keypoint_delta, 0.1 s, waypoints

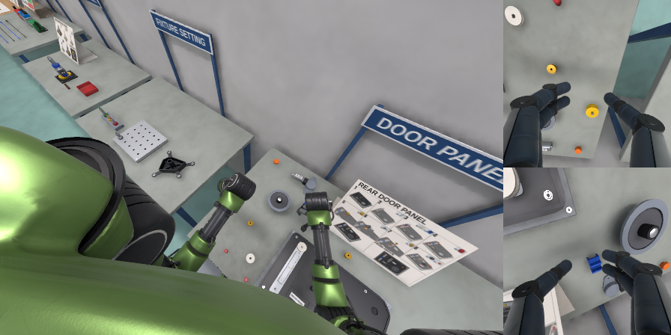R 255 839 248, -10 95 30, -65 -29 71, 44, tips 0 -31 146, 12 30 147, -12 29 146. L -90 759 302, 0 100 0, -80 0 60, 49, tips 0 34 146, 12 -32 147, -12 -32 146. Base. Camera 930, 0 85 53, 100 0 0

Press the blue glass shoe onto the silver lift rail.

R503496554525497474493525414t500500500i500500500m500500500 L500500500504500498496500502t500500500i500500500m500500500 B501500500
